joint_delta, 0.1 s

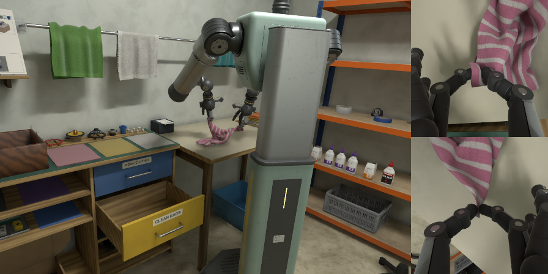R joints 62 28 -80 84 -66 -28 132, 589 -89 871, 23 16 -96, 97 3 24, 0, tips 0 -11 144, 23 78 145, 0 6 145, -23 78 145. L joints 39 22 -35 84 -79 -50 115, 617 106 901, 32 -22 -92, -95 -8 -31, 0, tips 0 10 144, 23 -82 143, 0 -8 145, -23 -82 143. Torso joints 833. Base. Camera -992 514 1286, 93 -22 -29, -22 -97 6

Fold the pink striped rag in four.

R504534505587502449538500t500509496i500500500m500487494r500501500 L501544460565524514517500t500496499i500499499m500505498r500501500 B500500500
